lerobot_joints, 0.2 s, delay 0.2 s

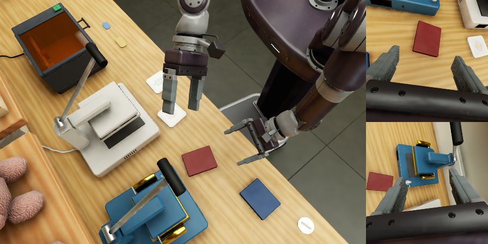R joints -34 34 -3 95 70 17 40, 527 196 1255, 45 63 -63, 75 12 65, 76. L joints 37 5 75 100 130 49 14, 393 276 1005, 73 -18 -66, -8 -98 18, 94. Torso joints 848. Camera 608 450 1749, -12 -40 -91, -91 41 -6
{"right_j1.pos": -33.6, "right_j2.pos": 33.5, "right_j3.pos": -3.5, "right_j4.pos": 95.0, "right_j5.pos": 70.1, "right_j6.pos": 17.2, "right_j7.pos": 39.8, "right_grip.pos": 81, "left_j1.pos": 36.7, "left_j2.pos": 4.7, "left_j3.pos": 75.0, "left_j4.pos": 100.3, "left_j5.pos": 129.6, "left_j6.pos": 48.9, "left_j7.pos": 13.7, "left_grip.pos": 100, "t1.pos": 848.2}

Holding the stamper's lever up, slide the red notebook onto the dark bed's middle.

{"right_j1.pos": -37.4, "right_j2.pos": 41.8, "right_j3.pos": -4.0, "right_j4.pos": 81.0, "right_j5.pos": 84.6, "right_j6.pos": 12.1, "right_j7.pos": 23.6, "right_grip.pos": 77, "left_j1.pos": 23.3, "left_j2.pos": 8.3, "left_j3.pos": 86.0, "left_j4.pos": 86.0, "left_j5.pos": 149.2, "left_j6.pos": 49.9, "left_j7.pos": 2.4, "left_grip.pos": 100, "t1.pos": 849.4}
